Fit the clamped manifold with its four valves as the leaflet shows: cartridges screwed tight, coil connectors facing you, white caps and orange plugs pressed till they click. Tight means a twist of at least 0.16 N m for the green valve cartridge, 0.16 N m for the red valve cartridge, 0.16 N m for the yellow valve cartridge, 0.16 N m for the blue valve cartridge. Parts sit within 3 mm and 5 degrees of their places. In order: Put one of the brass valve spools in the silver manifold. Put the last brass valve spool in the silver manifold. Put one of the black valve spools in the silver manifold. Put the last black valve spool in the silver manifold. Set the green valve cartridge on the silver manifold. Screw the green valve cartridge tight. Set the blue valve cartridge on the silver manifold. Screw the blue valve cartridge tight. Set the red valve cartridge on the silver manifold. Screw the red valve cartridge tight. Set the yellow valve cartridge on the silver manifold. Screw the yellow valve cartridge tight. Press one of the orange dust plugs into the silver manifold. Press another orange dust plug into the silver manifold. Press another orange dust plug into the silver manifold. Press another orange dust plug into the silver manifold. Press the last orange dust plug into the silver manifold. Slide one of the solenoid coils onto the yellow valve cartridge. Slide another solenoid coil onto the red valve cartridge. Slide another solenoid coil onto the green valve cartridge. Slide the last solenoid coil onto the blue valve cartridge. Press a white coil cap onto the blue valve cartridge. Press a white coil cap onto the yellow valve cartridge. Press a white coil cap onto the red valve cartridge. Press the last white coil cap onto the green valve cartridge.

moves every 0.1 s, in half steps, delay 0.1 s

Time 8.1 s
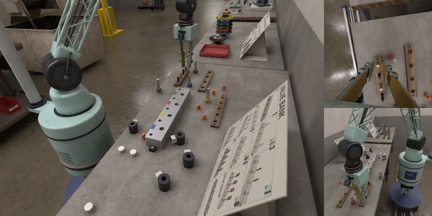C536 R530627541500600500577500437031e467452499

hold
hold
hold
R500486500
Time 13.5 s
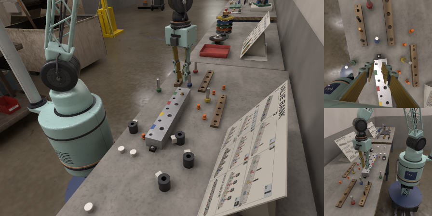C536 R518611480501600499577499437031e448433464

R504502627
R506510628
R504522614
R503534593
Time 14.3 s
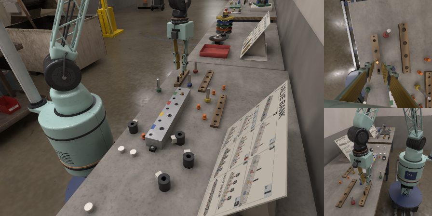C536 R520620518500600498578499437031e458442485

R500504500
hold
hold
hold
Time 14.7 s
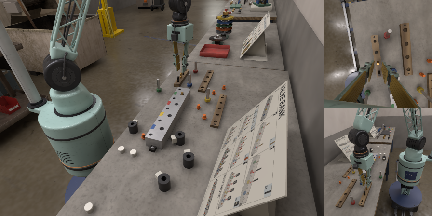C536 R520621518500600500578500437031e458442484

R500516500
R500530500
R500532500
R497520501
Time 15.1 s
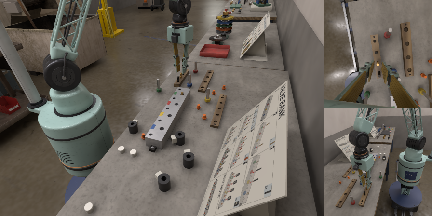C536 R520624518500600500578500437031e460443485

R499510502
hold
hold
hold
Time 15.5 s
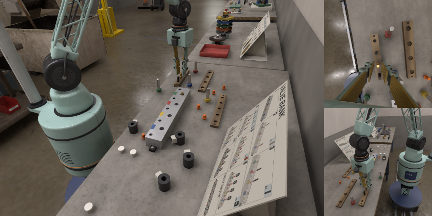C536 R520627518500600500578500437031e462444487

R500500500500500500469
hold
hold
hold
hold
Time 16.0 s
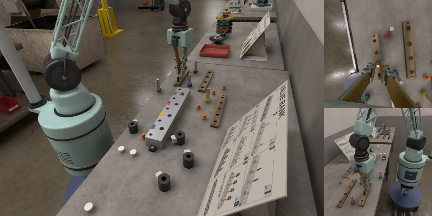C536 R520627518500600500578500437011e462444487

hold
R500496500
R500476500
R499450496
R494428477
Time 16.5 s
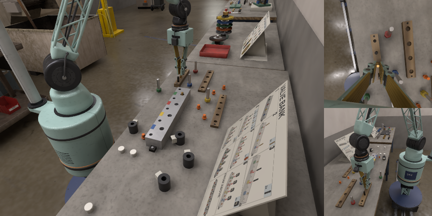C536 R520625518500600500578500437011e460443486

R490422453
R481440419
R475468392
R473490377
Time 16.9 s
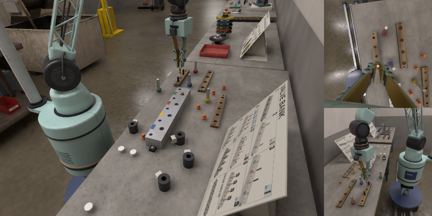C536 R518611509501600501578500437011e449435475

R470496373
R470500373
R470502375
R472502374
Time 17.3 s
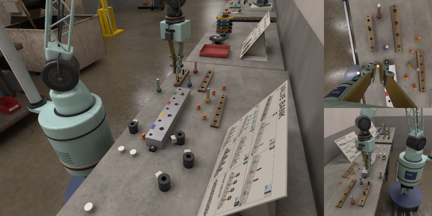C536 R511609483501600503578501437011e442430461

R472500376
R470500373
R470502373
R472502376
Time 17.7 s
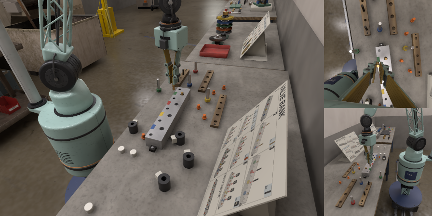C536 R505609458501600504578502437011e437428449

R471500378
R470502380
R470502380
R472502380
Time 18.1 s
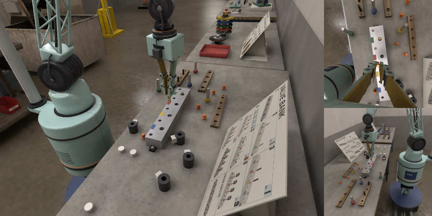C536 R499609432501600504578501437011e433427439

R472502380
R474506389
R476510402
R481518427
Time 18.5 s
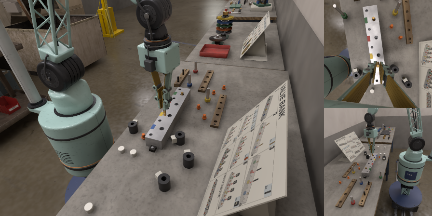C536 R493609408502600504578501437011e431427428

R489524455
R496520480
R498510493
hold
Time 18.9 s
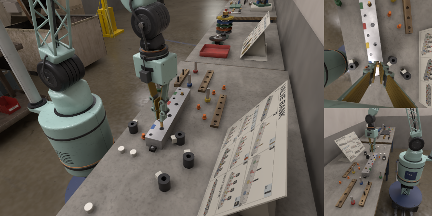C536 R490613398500600501578501437011e433428423

hold
R502512501
R502522501
R502528501
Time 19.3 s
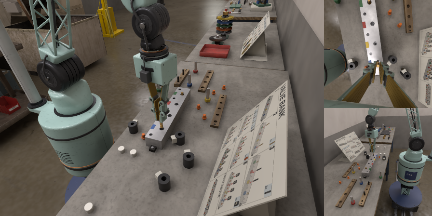C536 R490615398500600500578500437011e436429422

R500524500
R500528500
R500534500
R500530500
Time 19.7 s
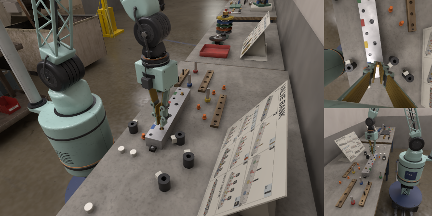C536 R490620398500600500578500437011e440431420

R500520500
R500510500
hold
hold
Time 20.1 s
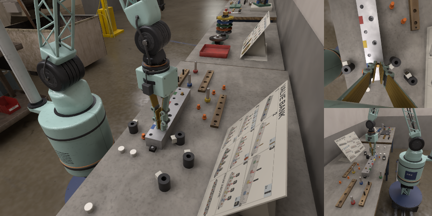C536 R490625398500600500578500437011e445433418

hold
R500500500500500500520
hold
hold
hold
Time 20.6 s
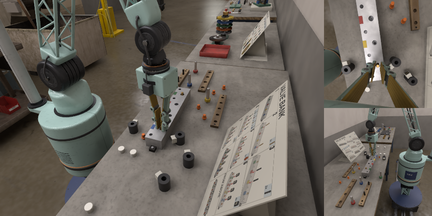C536 R490625398500600500578500437025e445433418

hold
hold
R501488504
R503466511
R507454538
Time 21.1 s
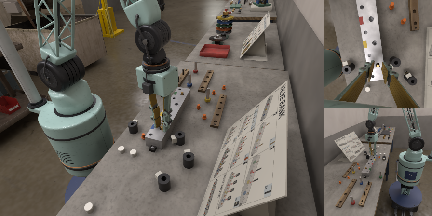C536 R491622399500600500577500437031e442432420

R516464576
R524480604
R525492615
R524498617
